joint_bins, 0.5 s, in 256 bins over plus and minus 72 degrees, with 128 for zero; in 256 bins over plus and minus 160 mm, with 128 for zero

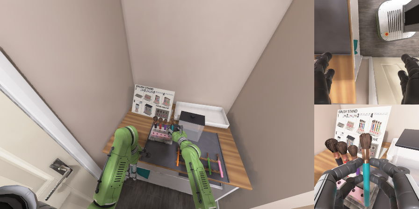R joints -8 -35 60 75 28 -34 81, 619 -80 991, 91 29 -31, 29 -95 -4, 9, tips 19 -13 146, 18 12 146, -18 11 146, -18 -13 146. L joints -11 -57 96 78 117 154 115, 365 131 987, 3 -5 -100, -98 20 -4, 126, tips 18 74 147, 18 -74 147, -18 -74 147, -18 74 147. Torso joints 743. Base. Camera 117 5 1602, 78 5 -62, 6 -100 0

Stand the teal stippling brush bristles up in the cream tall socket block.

134 166 73 138 213 141 35 0 128 128 128 128 128 128 128 128 128 128 128 128 128 128 128 128 128 128 128 255 128 128 128 128 128 128 128 128 128 128 128 128 128 128 128 128
